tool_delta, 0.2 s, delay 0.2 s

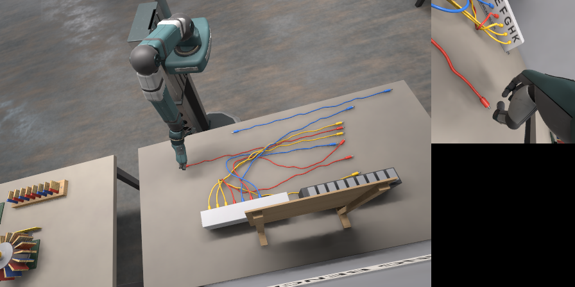R -387 1126 451, -31 95 -6, 20 0 -98, 5, tips 18 32 106, 18 62 108, 7 43 74. Base. Camera 2004, -17 89 43, 98 18 0

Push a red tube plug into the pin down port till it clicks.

R533500531500504500499t500500500i499500500m500500500 B500500500
